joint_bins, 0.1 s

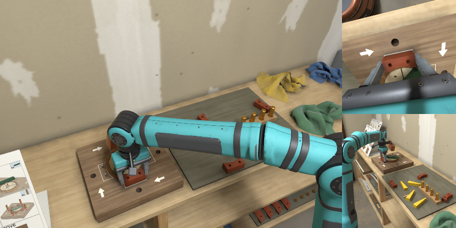R joints -64 8 93 0 79 45, 355 606 936, 0 0 -100, -33 94 0, 75. Camera -212 538 1710, 74 -8 -67, -11 -99 -1

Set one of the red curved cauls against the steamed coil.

128 128 128 128 128 128 150
